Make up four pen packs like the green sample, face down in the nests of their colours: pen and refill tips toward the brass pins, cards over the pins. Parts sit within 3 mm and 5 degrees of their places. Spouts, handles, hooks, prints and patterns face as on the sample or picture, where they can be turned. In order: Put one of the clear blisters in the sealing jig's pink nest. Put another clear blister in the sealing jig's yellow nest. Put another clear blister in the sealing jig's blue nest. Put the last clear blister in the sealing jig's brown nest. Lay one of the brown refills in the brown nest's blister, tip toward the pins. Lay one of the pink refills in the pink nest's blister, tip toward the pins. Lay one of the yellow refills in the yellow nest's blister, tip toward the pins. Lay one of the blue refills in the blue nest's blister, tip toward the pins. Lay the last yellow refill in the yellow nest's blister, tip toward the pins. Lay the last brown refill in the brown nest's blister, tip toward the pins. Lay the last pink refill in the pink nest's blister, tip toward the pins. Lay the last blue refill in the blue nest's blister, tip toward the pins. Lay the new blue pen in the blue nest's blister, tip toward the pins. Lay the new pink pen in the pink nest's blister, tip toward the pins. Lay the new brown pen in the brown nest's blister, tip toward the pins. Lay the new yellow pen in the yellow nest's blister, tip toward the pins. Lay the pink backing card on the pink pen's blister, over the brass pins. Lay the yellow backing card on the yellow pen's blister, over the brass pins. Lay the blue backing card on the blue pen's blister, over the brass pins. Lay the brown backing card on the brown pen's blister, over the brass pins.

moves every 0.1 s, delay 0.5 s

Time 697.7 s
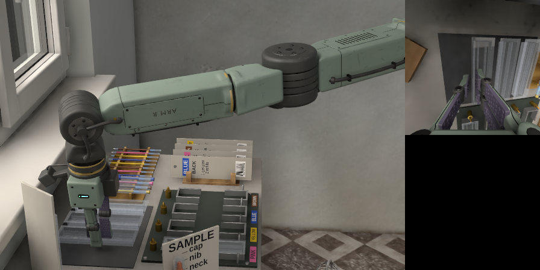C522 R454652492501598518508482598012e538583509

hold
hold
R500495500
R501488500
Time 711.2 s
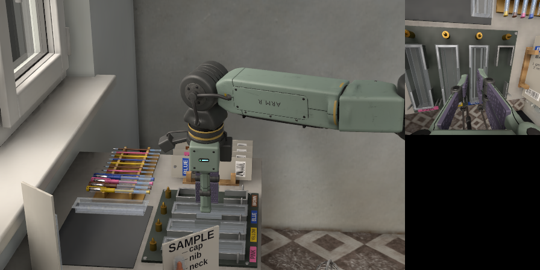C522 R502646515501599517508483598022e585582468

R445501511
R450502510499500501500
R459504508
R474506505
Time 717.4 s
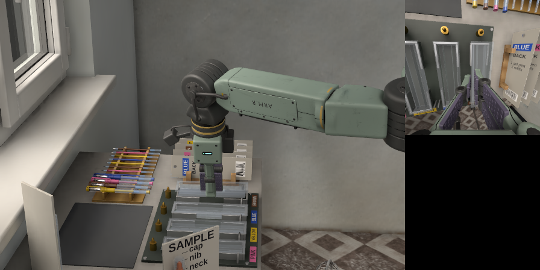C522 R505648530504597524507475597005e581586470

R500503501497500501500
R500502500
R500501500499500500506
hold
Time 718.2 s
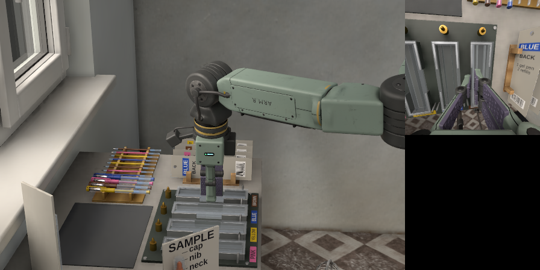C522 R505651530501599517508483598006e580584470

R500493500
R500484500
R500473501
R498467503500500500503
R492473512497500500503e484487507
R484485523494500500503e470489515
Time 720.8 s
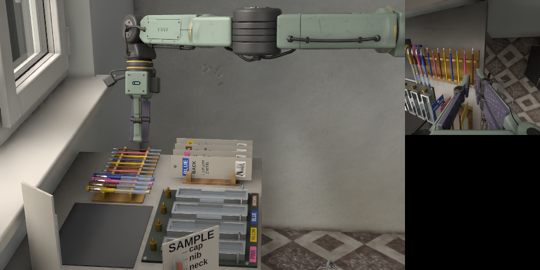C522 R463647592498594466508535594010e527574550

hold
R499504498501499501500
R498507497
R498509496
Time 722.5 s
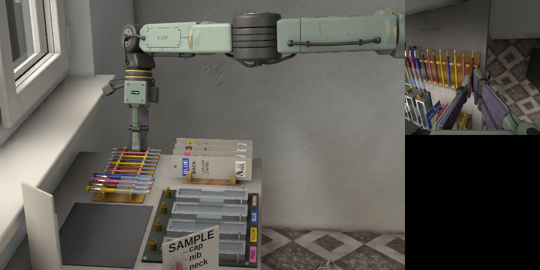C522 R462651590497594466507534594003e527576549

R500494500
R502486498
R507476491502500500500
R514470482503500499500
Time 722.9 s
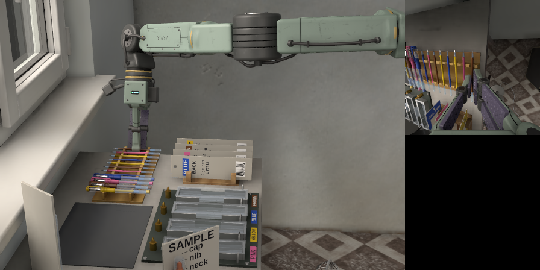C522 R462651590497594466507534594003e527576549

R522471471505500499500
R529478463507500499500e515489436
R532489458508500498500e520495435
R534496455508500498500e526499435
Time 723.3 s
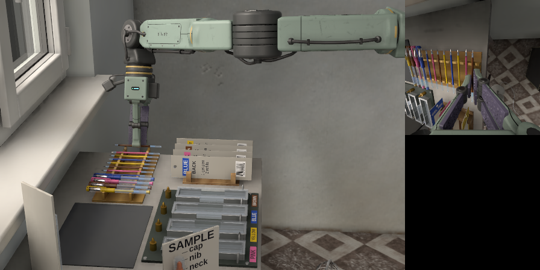C522 R462647589496594466507534594003e527575548

R534499456507500498500
R536501455508500498500
R534501456508500498500
R534501455508500498500
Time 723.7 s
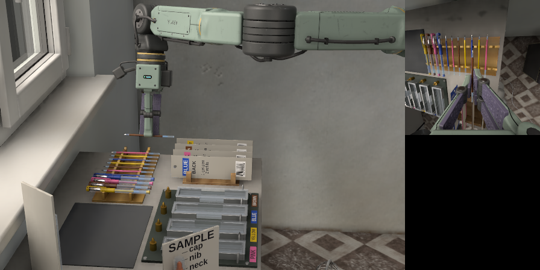C522 R472637577496597474508526596003e531568527

R535500454508500498500
R534502457507500498500
R529510463506500499500
R523518470505500499500
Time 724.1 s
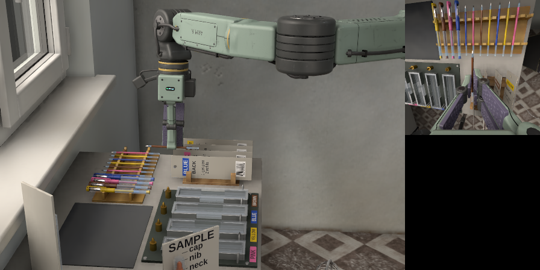C522 R486636558498599485508515598003e543567501

R515525480
R508526490502500499500
R502521497
R500515498
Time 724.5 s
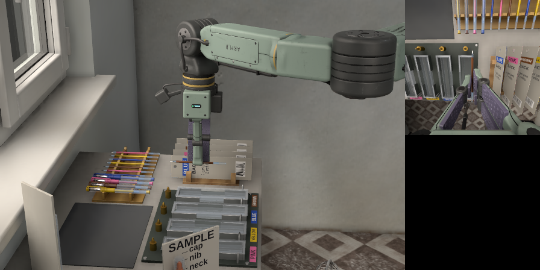C522 R500637540499600496509504600003e562569480

R500508500
hold
hold
hold
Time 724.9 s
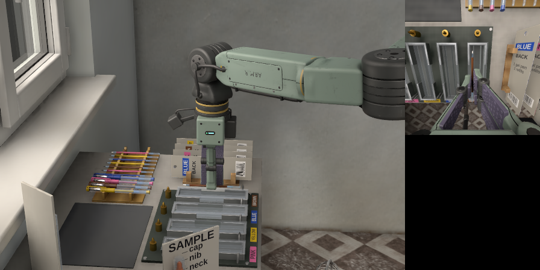C522 R505647533500600500509500600003e573575473

hold
R500500500500500500510
R500500500500500500504
R500497500
R500491500
R499482501499500500500
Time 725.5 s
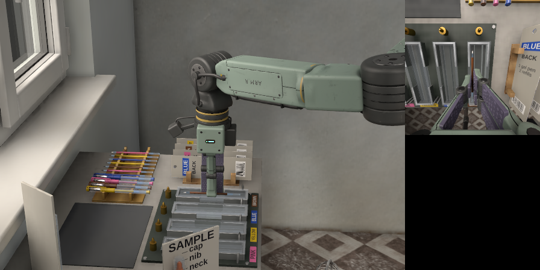C522 R505650532500600500509500600003e573577473

R497473503
R491472511498500500500e488487507
R484480520496500500500e475489516
R476490531494500500500e461493527
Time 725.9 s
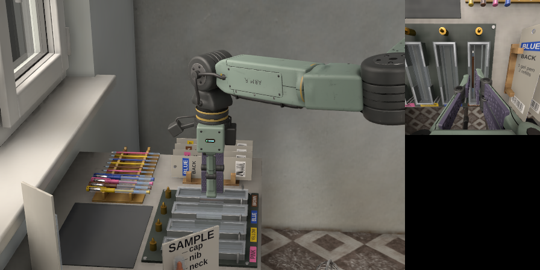C522 R505649532500600500509500600010e573576473

R470496537493500501500e454494536
R467500540492500501500
R467501540492500501500
R467500541492500501500
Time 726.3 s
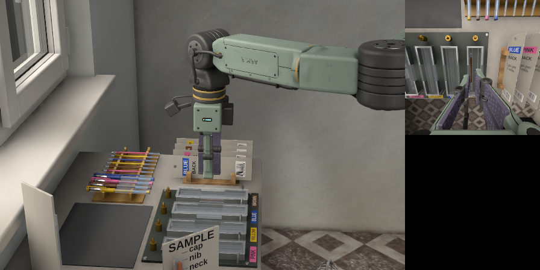C522 R503639535500600498509502600010e571571474

R467499541492500502500
R467500540492500502500
R467503541492500501500
R467506541493500501500
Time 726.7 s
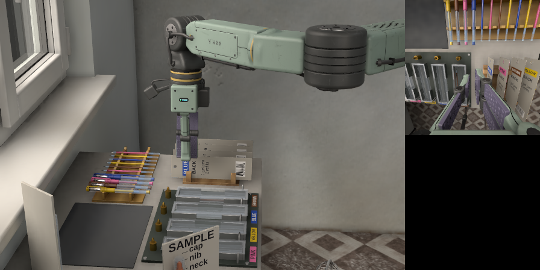C522 R491637551500599488509512599010e553569489

R468512539493500501500
R472515533495500502500
R477519527496501502500
R484518517497501501500
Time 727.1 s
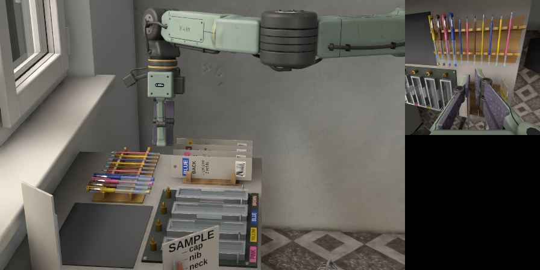C522 R477637568498597476508524597010e537567511

R492515506
R497510500
R499505498
R499501499
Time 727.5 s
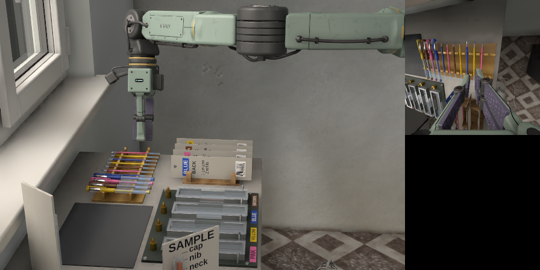C522 R464642584498595468508532594010e528570537

hold
hold
hold
hold
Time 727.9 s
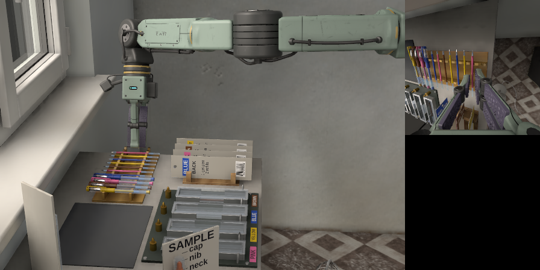C522 R461647587498594466508534594010e527574546

hold
R500504499
R500507498
R500509497
R500507497
R500505498
hold
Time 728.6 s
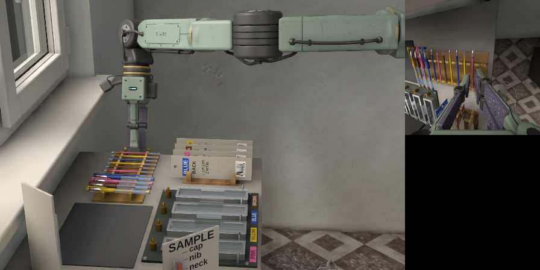C522 R461648586497594466508534594010e527574546

hold
R500500500500500501490
hold
hold
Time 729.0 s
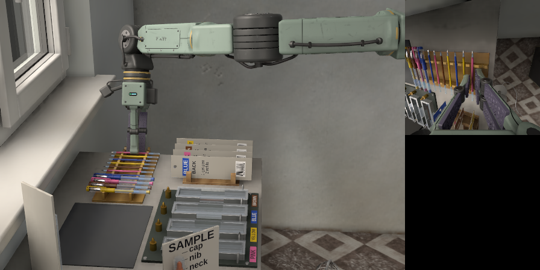C522 R461651585497594466508534594010e527576545

hold
hold
hold
hold
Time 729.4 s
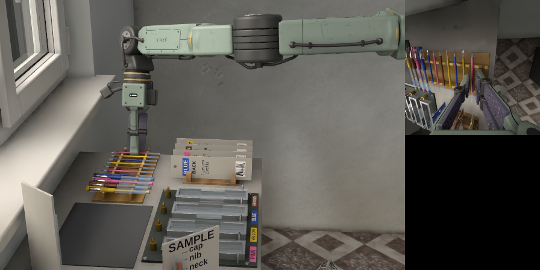C522 R461651585497594466508534594008e527576545

hold
R500499500
R500494500
R501487498501500500500
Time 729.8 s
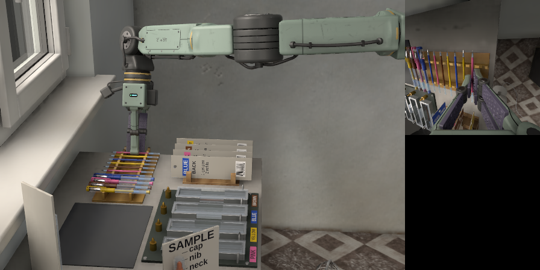C522 R461651585496594466508534594003e527576545

R505480488502500499500
R509475476502499499500
R514473465503499499500
R518475457504500499500
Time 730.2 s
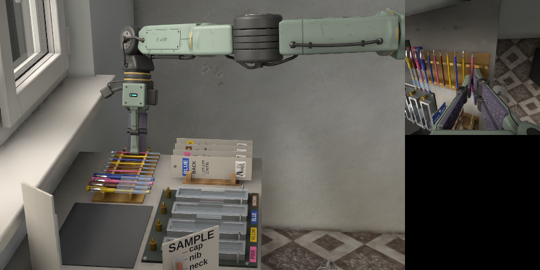C522 R461651585496594466508534594003e527576545

R520485451505500499500
R520493449505500499500
R521499447505500499500e528500444
R521500448505500499500
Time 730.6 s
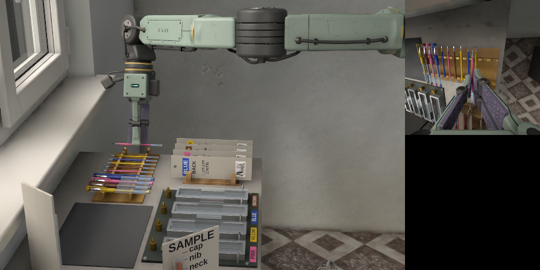C522 R464642579497595468508532594003e528571537

R522501446505500499500
R521500448505500498500
R521500448505500499500
R521500447505499499500
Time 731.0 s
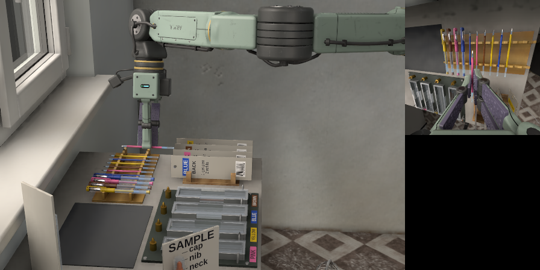C522 R472636558497597475508525596003e536566513

R522501447505499499500
R521501447505500499500
R521500448505500499500
R521500449505500499500
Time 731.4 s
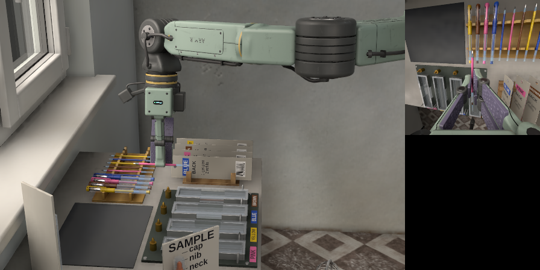C522 R481636536498598482509518598003e550566493

R521500448505500499500
R520502449505500499500e536508483
R518509454504500499500e530512487
R515517463503500500500
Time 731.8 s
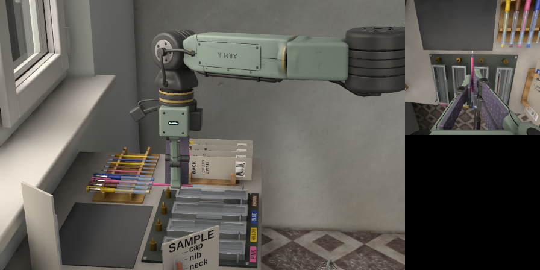C522 R489636514499599489508511599003e566566477

R510524477502500500500
R505525489
R501522497
R500515499
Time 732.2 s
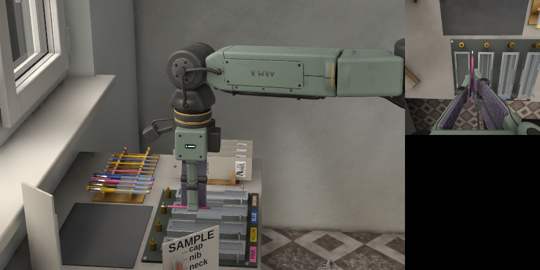C522 R498637493500600497508503600003e582568468

R500508500
hold
R500500500
hold
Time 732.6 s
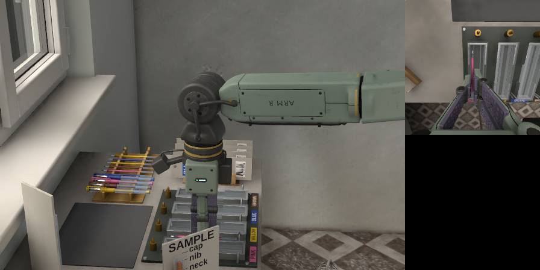C522 R502647484500600500508500600003e589574466

hold
R500500500500500500510
R500500500500500500504
R500497501
R499491502
R496487510499500500500
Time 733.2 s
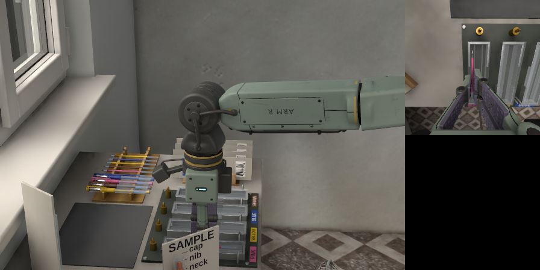C522 R501650484500600500508500600003e589576466

R490487522498500500500
R485490535496500500500
R481495545495500500500
R480499549495500500500
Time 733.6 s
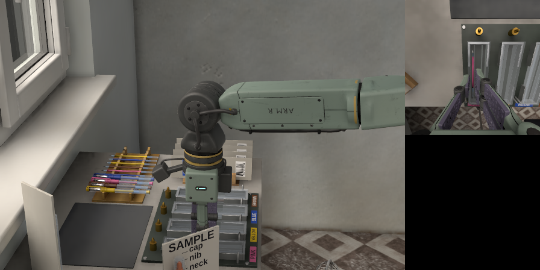C522 R501649484500600500508500600010e589576466

R479499551495500501500
R479499550494500501500
R479499551494500501500
R479500550495500500500
